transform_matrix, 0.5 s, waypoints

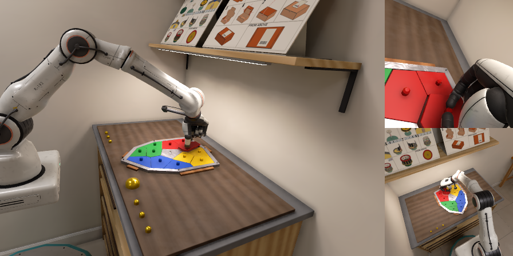R 735 4 37, 2 4 -100, 62 78 4, 2, tips 24 48 155, 26 79 157, 10 64 90, -15 61 80, -31 59 73. Base. Camera 254 -886 482, 46 83 -33, 89 -45 9
matrix: -0.781 0.624 0.022 0.735 0.625 0.780 0.035 0.004 0.004 0.041 -0.999 0.037; gripper: 0.002; thumb: 0.024 0.048 0.155; index: 0.026 0.079 0.157; middle: 0.010 0.064 0.090; ring: -0.015 0.061 0.080; little: -0.031 0.059 0.073
base: 0.000 0.000 0.000

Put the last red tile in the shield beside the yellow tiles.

matrix: -0.770 0.638 0.020 0.735 0.639 0.769 0.034 0.005 0.006 0.040 -0.999 0.030; gripper: 0.000; thumb: 0.024 0.051 0.154; index: 0.026 0.076 0.155; middle: 0.009 0.063 0.096; ring: -0.015 0.059 0.085; little: -0.030 0.057 0.077
